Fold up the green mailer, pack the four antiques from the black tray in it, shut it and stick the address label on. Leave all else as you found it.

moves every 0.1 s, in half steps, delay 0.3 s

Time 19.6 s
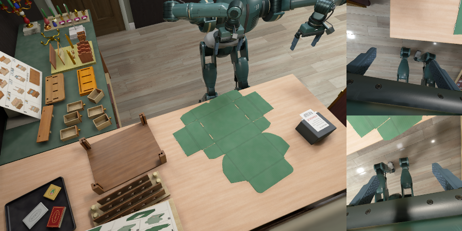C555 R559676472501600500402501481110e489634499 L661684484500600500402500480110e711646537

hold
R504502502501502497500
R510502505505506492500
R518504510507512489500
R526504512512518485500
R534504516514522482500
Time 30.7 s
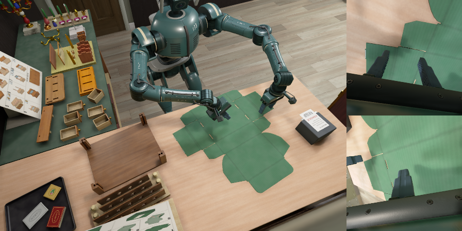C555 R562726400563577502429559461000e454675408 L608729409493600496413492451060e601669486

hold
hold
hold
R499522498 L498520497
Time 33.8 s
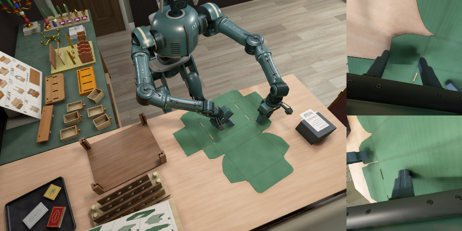C555 R565738398568573501433563461000e456683409 L603733404494600494413492451061e595672481

L461466472497500499500
L456476468
L451490467497500499500
L454496468497500499506
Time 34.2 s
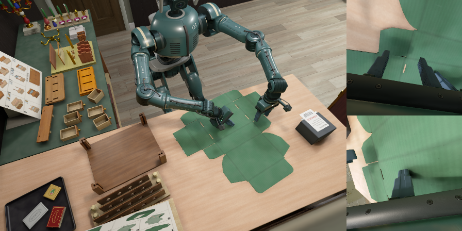C555 R565738398568573501433563461000e456683409 L597726401495600492413491451060e594668479

L475486475496500498500
L502476485496498498504
L529482498493498497500
L545496505493500497503
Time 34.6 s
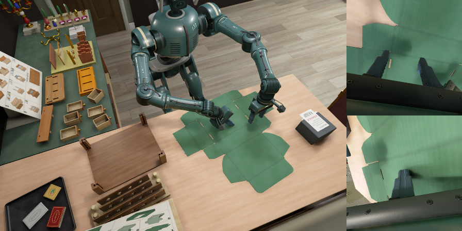C555 R565738398568573501433563461000e456683409 L587721395496599490413491452065e587666475

L553506509493500497500e537494524
L555510508493500497504e534494528
L566530511490498495500
L571552512487498494494
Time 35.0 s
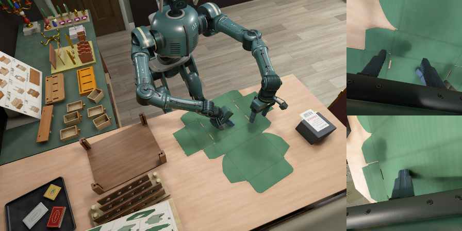C555 R565738398568573501433563461000e456683409 L591717394498599486413491451072e590664477

L551572506490500499500
L520574494493500507477
L492548484
L482514478499500503467
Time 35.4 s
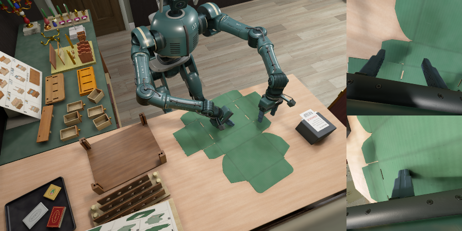C555 R565738398568573501433563461000e456683409 L603722397502598478413491451073e598666483

L473500477504500495500
L476504480509500487460
L480508484511500484465
L488508489509500485500
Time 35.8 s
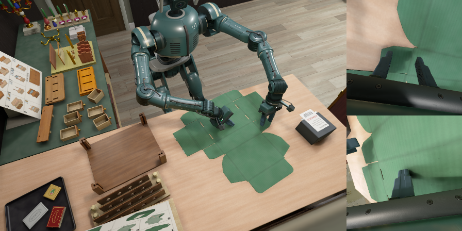C555 R565738398568573501433563461000e456683409 L603731394499597475414487452039e597671482

L496506493505500490500
hold
L502504496
hold
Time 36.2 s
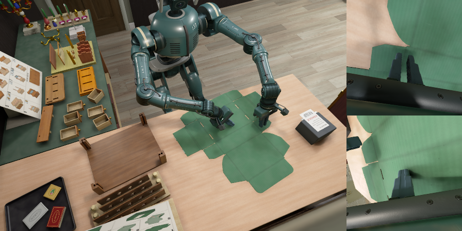C555 R565738398568573501433563461000e456683409 L598732392510598481413499451003e590671477

L504506500501500502526
L513506518504500510500
L524506534505500516540e537496529
L530506545506500520540e545496533
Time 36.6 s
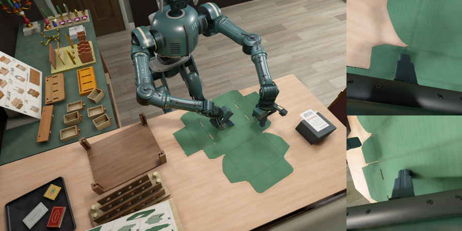C555 R565738398568573501433563461000e456683409 L598732392510598481413500451000e590671477

L530508545507502519540e538500530
L527520540513502520536
L522532531516502518500
L513540518512502511500
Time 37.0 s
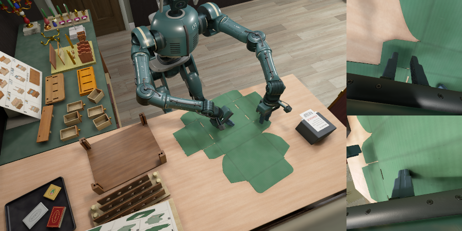C555 R565738398568573501433563461000e456683409 L603732400500599485413492451031e596670481

L505538504
L496526493
L491514489
L488506489
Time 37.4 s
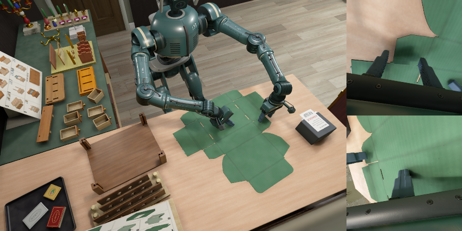C555 R565738398568573501433563461000e456683409 L606738405490599493413487452062e597675482

L489504490
L492500491
L496494493
L493484493
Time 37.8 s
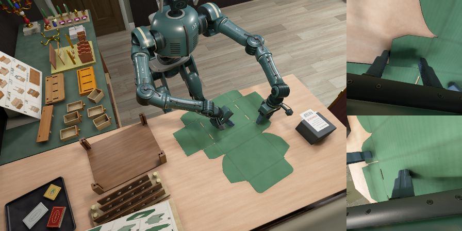C555 R565738398568573501433563461000e456683409 L604739404490599493413488452063e596676481

L491474489498500501500
L484464486
L477460482497500499500
L466460476
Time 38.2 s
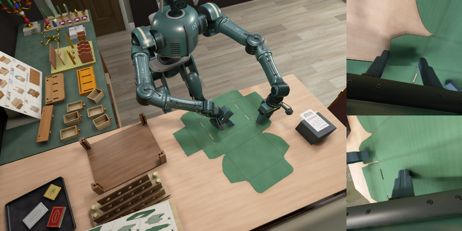C555 R565738398568573501433563461000e456683409 L603735404491599493413488451063e596674481

L460464473496500500500
L454470468e477478486
L451478467497500499500e471480480
L447490465497500499500
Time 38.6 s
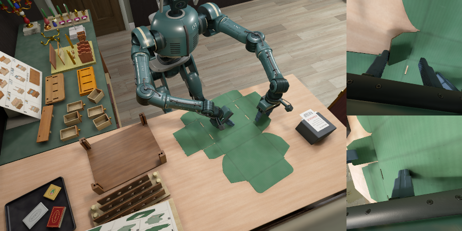C555 R565738398568573501433563461000e456683409 L597726400492599491413488451063e594669480

L452500469
L470504479
hold
hold
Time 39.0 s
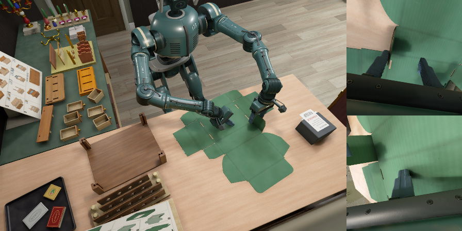C555 R565738398568573501433563461000e456683409 L587723395493599489413488452062e590667477

hold
L502506496
L505508497500500500492
L519512500498500497500
L535520504496498493481
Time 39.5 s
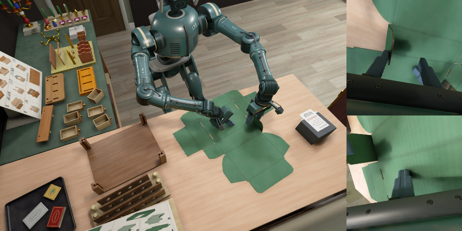C555 R565738398568573501433563461000e456683409 L585722394493599489413488452062e587667475

L549530502491498489500
L553538498488498489480
L549538488490500488500
L542536481494500487467
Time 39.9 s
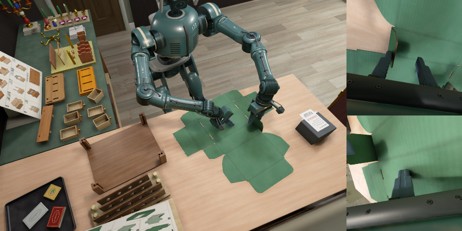C555 R565738398568573501433563461000e456683409 L589725394496599486413490451042e591668478

L526526481500500486500
L511516488504500488500
L503506493503500493500
hold
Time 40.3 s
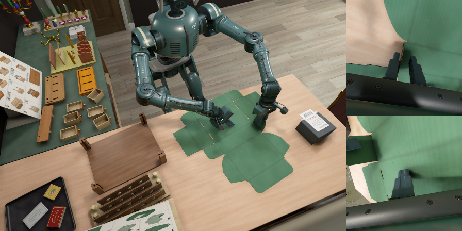C555 R565738398568573501433563461000e456683409 L598731392506598480413495451012e591671477

L508506497
hold
L508506497502498499507
L506506498
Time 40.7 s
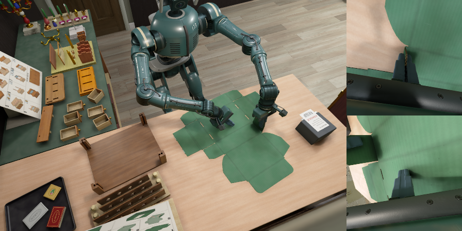C555 R565738398568573501433563461000e456683409 L598732392509598481412499452002e589671476

L506502501
L498492508
L490480518e527472523
L482474528e531466527
L479474534e531468527
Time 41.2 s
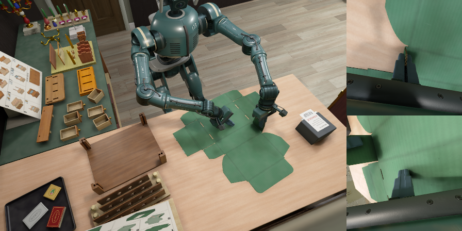C555 R565738398568573501433563461000e456683409 L598732392510598481413499451002e591670477

L476480537504502502500e531472530
L474484538
L472492541504504502507
L470500542
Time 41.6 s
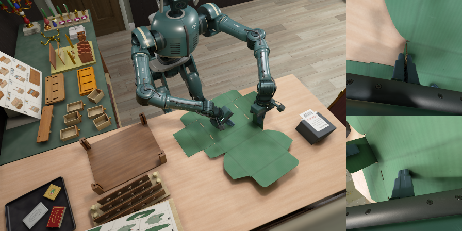C555 R565738398568573502433563461000e456683409 L595728397511597480413500450003e598665483

L472508541
L472518539505502504500
L472526539
L474534538
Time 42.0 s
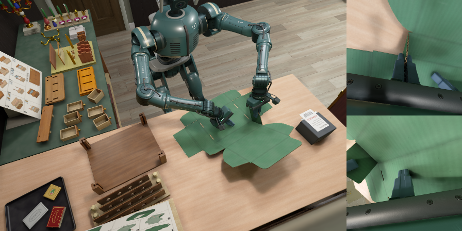C555 R566738398568573501433563461000e456683409 L591726405512597480413500450003e603662489

L476542534
L479548530e507508507
L482552523
L486554516
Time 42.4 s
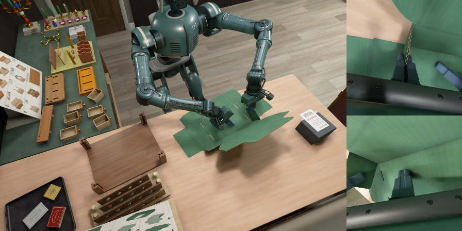C555 R566738398568573501433563461000e456683409 L587728412512597479413500450003e607662493

L489544509
hold
hold
hold
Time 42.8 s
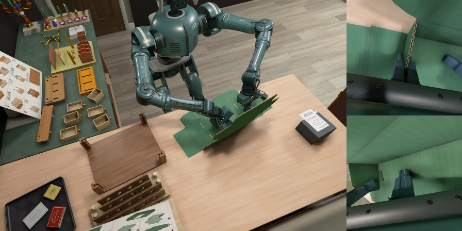C555 R566738398568573501433563461000e456683409 L585734417512597480413500450003e608663494

L498518497504502502490
R498536501
R491506501503500508500 L499528498
R477472500503498508500 L497538499506504501500
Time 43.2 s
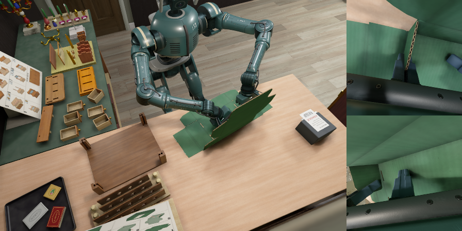C555 R566738398568573501433563461000e456683409 L584736417511597480413500450003e608664494

R445454495504494507500 L498548501
R422450481505490504500e423472494 L497554507510502501500
R410472469507490503500e419488499 L498552508
R412480458507492500500e422498504
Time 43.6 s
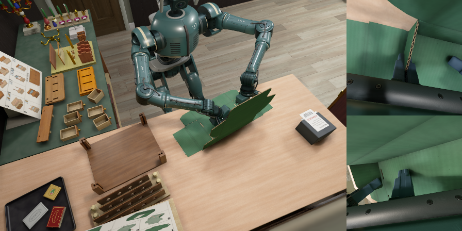C555 R562734399566575503432562461000e451680408 L584736416513597478413500451002e608664494

R413490451509494499500e427504508
R417494443508496497500
R418498441508496497500
R419500440508496497500
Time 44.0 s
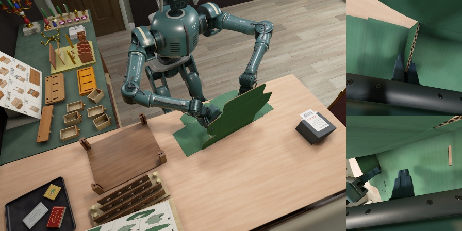C555 R546727394565575509433562459000e438678409 L584738417513597478413500451002e608665494

R424502432507498496500
R434506426507498496500
R448510414506500494500
R465510414506500494500e532506491
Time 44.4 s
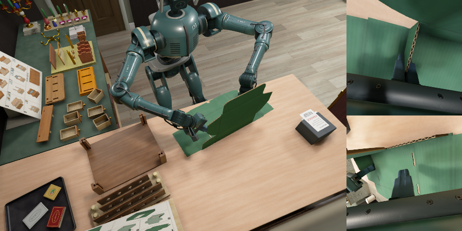C555 R527726382567573514436566461000e426681411 L584738417513597478413500451002e608665494

R483510442
R497504476
hold
hold
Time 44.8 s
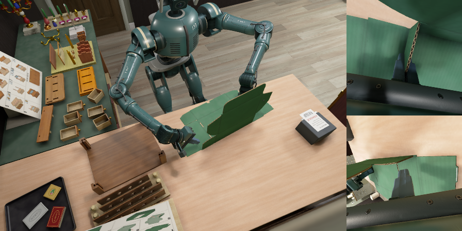C555 R515727366570569518439570463000e427683411 L584738417513597478413500451002e608665494

R502506496500500500500
R505506492
R512508471497504507500
R524510452495506510500
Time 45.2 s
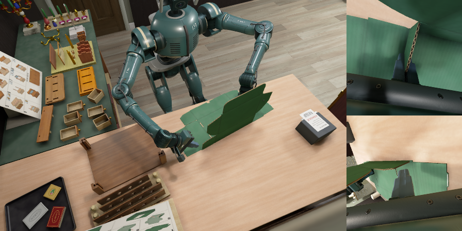C555 R514727364570569518440571463000e429683411 L584738417513597478413500451002e608665494

R541508460495506508500
R552506481499504503500
R552504503502502496500
R541504519504502491500
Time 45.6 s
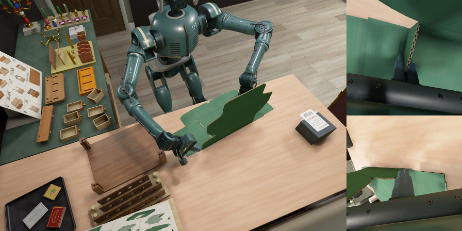C555 R519727357567572514436567463000e438683409 L584738417513597478413500451002e608665494

R512508535499506491500
R486508545492512491500
R479506556490514492500e397496520
R487504570492510495500e416486520
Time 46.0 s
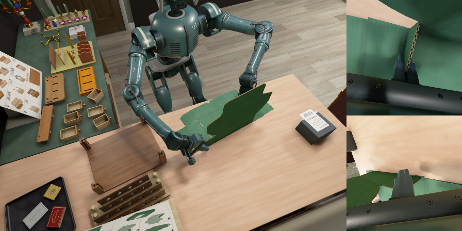C555 R526728361571569513438570465000e438684409 L584738417513597478413500451002e608665494

R506504577491506501500e443478515
R524504575488506507500
R543504565487504513500
R560504550488504515500
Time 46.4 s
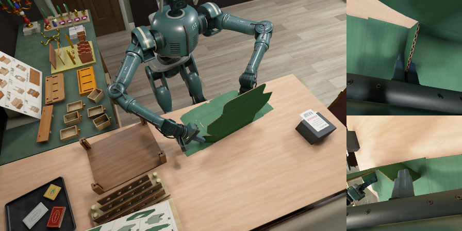C555 R523728375574567501437569465000e420682413 L584738417513597478413500451002e608665494

R571504531488504515500
R583506516488502515500 L499540506
R576506493487504513500
R562502475488504510500
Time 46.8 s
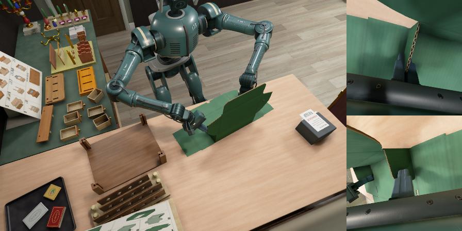C555 R534728386567574492430560461000e426676411 L584738417512597479413500451002e608665494

R546502471493502507500
R530502476
R511504507498502504500e513486499
R498502553493502507500
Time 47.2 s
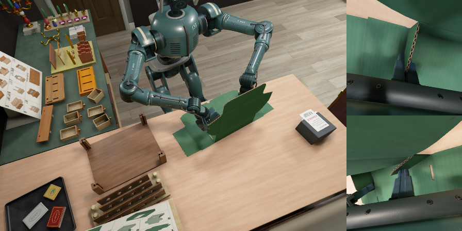C555 R547728383561578484425550458000e442675408 L584738417512597479413500450002e608665494

R489504592488502507500
R481504602486504509500
R478504601485504507500
R480502600485504507500
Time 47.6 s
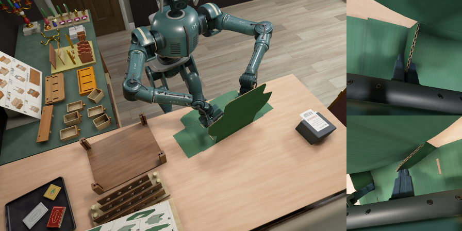C555 R548728390558579481423546456000e443672408 L584738417512597479413500450002e608665494

R480504600485504507500e525494498
R482504599485504507500e542494499
R479506598485504507500e552498500
R473512595485506507500e567504505
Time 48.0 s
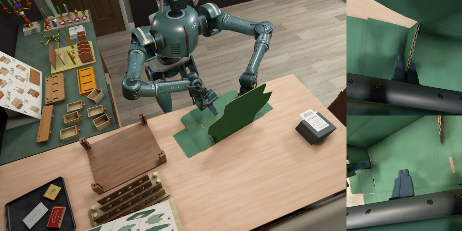C555 R543728415553579469419536454000e444670408 L584738417512597479413500450002e608665494

R464516593484506508500 L499538506506502506500
R458524590482504509500 L499538506501504516500
R464532567484502505500 L498538504494504525500
R485540528492502503500e540528510 L498538504492504529500
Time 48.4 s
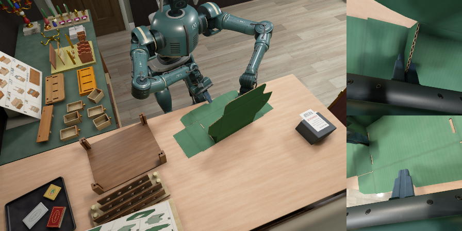C555 R538729433549577459416528453000e453670408 L584738417512597479413500450002e608665494

R498536501 L495538503494504528500
R503520493 L495536503494504528500
R510506482 L494536502496504524500
R522504460 L494536502500504514500
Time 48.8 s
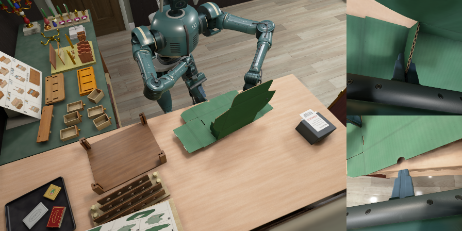C555 R532735445546575451415521452000e467676411 L584738417499596472414485451002e612667499

R524502456 L492536503507504503500
R516500473e489496497 L492538503514504491500e485498472
R506498491e499488498 L494538502518504484500
R502498496e503490501 L495540503519504481500
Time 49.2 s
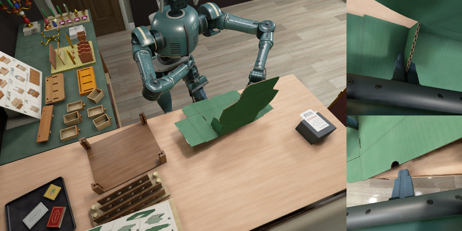C555 R535737439545575452415521453000e464676410 L584738417490594467416474452002e615670504

R504496495 L495540503521504480500
R506494494 L498540504521504480500
R509484487 L499540506518504484500
R514464477
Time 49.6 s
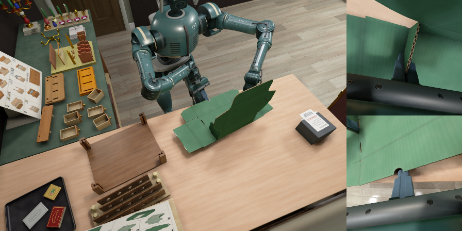C555 R536736438545575452415521453000e464674410 L584738417505597475414491450002e610666497

R523454465502498499500
R528456454506498501500
R531466445510498501500
R532480442517496501500e465480496
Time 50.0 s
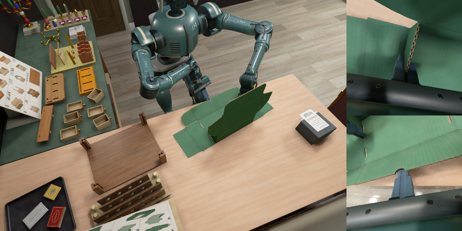C555 R538730435546575453415521452000e462670409 L584738417512597479413500450002e608665494

R534498441524496501500e467490497
R533512439528494504500
R530526443532492506500
R526540448533490508500
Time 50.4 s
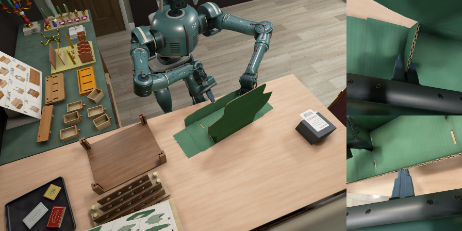C555 R544724425546580463416527453000e455666409 L584738417512597479413500450002e608665494

R519542462528492506500
hold
R502516492506500501500
R500512496
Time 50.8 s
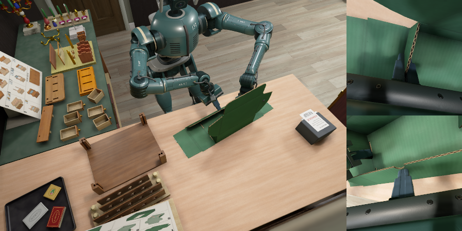C555 R549728415546587484418534453000e452669408 L584738417512597479413500450002e608665494

hold
R496508500500500504500
R479490523501496513500
R462474548504492521500
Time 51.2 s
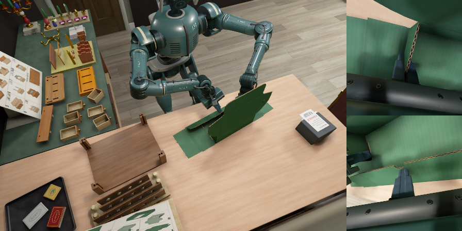C555 R549729415546587485419535454000e452670408 L584738417512597479413500450002e608665494

R448480561506492525500e497462502
R438496556509494522500 L500538507507502500500
R424508529516496514500
R411510502521496508500
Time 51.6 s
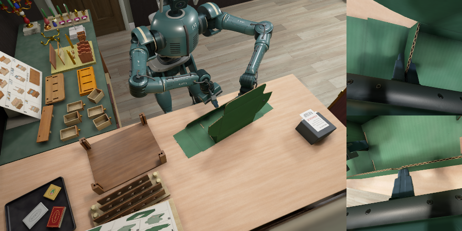C555 R544724422539591488418529451000e452667408 L584738417512597479413500450002e608665494

R406514479521494508500
R412516466518494510500
R414518457516494511500
R416518453516496511500e429504519
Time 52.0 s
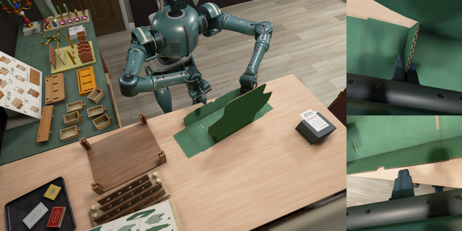C555 R525725426530595501417527451000e436666409 L584738417512597479413500450002e608665494

R422526447511496510500 Le494510490
R433528443506498506500
R462514432506500498500
R495492425508500490500
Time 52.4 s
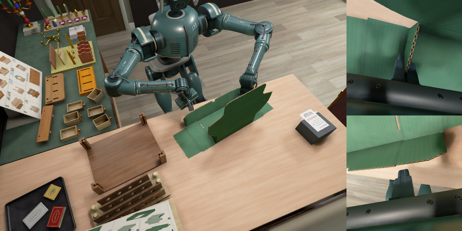C555 R507729417524596512417527451000e420668412 L584738417512597479413500450002e608665494

R530476427509500487500
R551476435507500489500
R572482453505500490500
R584490476505500490500
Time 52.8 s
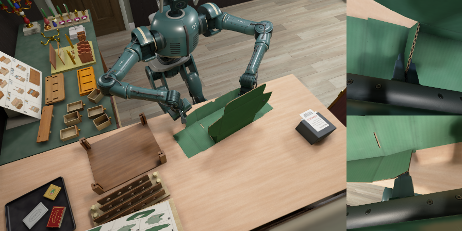C555 R504728403529594517419533452000e417670414 L584738417512597479413500450002e608664494

R585498508507500489500
R578508534507500489500
R561520556507502489500e523508495
R541528569507502489500
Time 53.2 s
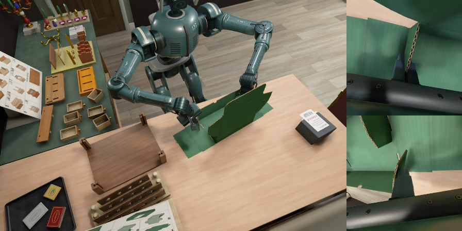C555 R519725398536591522422542453000e429671410 L584738417512597479413500450002e608664494

R521530567505500492500
R506530555502500496500
R501522535
R499510510500500500500
